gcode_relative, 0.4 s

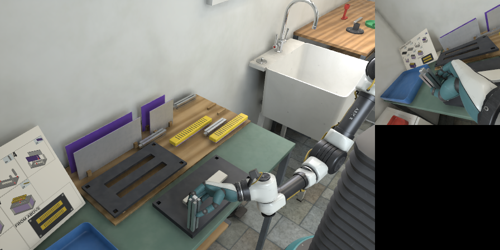R 703 -294 965, 93 9 -34, 13 -99 8, 19, tips 16 28 124, 21 62 125, 4 61 125, -12 61 121, -28 58 109. Base. Camera 1127 173 1742, -51 -62 -60, -79 61 4

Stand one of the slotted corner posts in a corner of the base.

G91 G1 X0.8 Y-0.2 Z-9.5 A0.0 B0.0 C0.0 S3.6
